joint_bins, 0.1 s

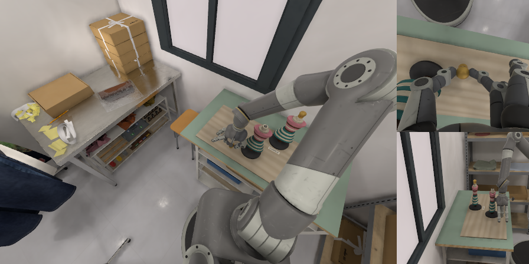R joints 29 40 42 126 -61 38 -29, 482 61 84, 1 0 -100, 31 95 0, 26, tips 0 -27 175, 30 108 170, 0 23 177, -30 104 172. Torso joints 852. Base. Camera 10 170 869, 55 11 -83, 19 -98 0

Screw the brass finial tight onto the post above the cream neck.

140 120 143 127 137 140 115 19 128 128 128 128 127 129 128 128 128 128 127 128 129 128 128 128
